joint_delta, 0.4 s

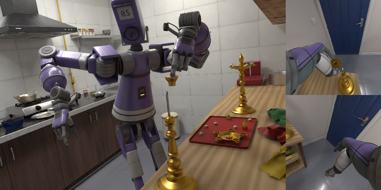R joints 78 134 -105 136 35 -18 80, 202 -456 172, 15 21 -97, 82 -57 0, 52, tips 15 1 124, 15 93 125, 7 43 75, -10 40 66. L joints 102 -2 -50 60 68 -80 24, 561 -149 413, -19 -28 -94, -81 58 -1, 22, tips 18 -21 124, 19 -72 126, 6 -45 63, -10 -43 56. Torso joints 502. Base. Camera 1151 -591 505, -86 46 -19, 49 86 -12

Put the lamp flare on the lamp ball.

R499501501501501500500499t500501501i500500500m500500500r500500500 L501511440537525536545485t504464487i501535486m500500501r500500500 B500500500
